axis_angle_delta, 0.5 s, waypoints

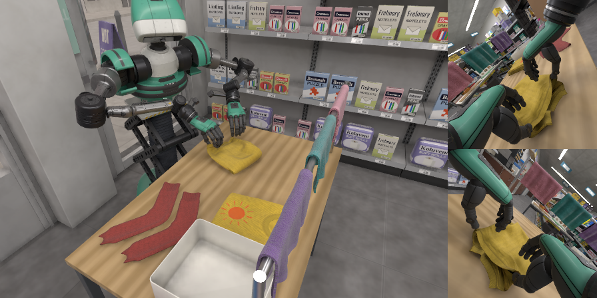R 479 -19 64, 25 10 -96, 89 37 27, 37, tips 15 21 124, 21 72 125, 4 73 126, -13 73 122, -28 75 109. L 469 102 65, 21 -16 -97, -79 56 -26, 37, tips 15 -21 124, 21 -73 125, 4 -73 125, -12 -74 121, -28 -75 109. Base. Camera 1228 -638 666, -62 56 -55, 68 74 -2

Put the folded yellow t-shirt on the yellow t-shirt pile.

right position: -0.6 -0.3 3.9; rotation: -0.34 0.93 -0.09 3.6; gripper: 4.5; thumb: 0.0 -0.5 0.0; index: 0.0 0.5 0.0; middle: 0.0 0.5 0.0; ring: 0.0 0.5 0.0; little: 0.0 0.5 0.0
left position: -0.6 0.5 4.0; rotation: 0.57 0.82 0.03 3.5; gripper: 4.5; thumb: 0.0 0.4 0.0; index: 0.0 -0.4 0.0; middle: 0.0 -0.4 0.0; ring: 0.0 -0.4 0.0; little: 0.0 -0.4 0.0
base: 0.0 0.0 0.0
